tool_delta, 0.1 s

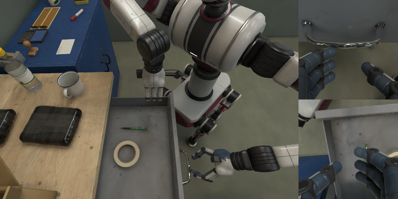R 3 519 368, 0 100 0, 0 0 -100, 20, tips 0 -19 145, 23 18 146, 0 18 147, -23 18 146. L 172 687 126, -74 68 5, 6 0 100, 41, tips 0 31 145, 23 -27 146, 0 -28 146, -23 -28 146. Camera 724, -2 84 55, 100 3 0

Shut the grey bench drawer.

R500500500500500500501t500500500i500500500m500500500r500500500 L539496542501505500501t500500500i500496502m500500500r500500500
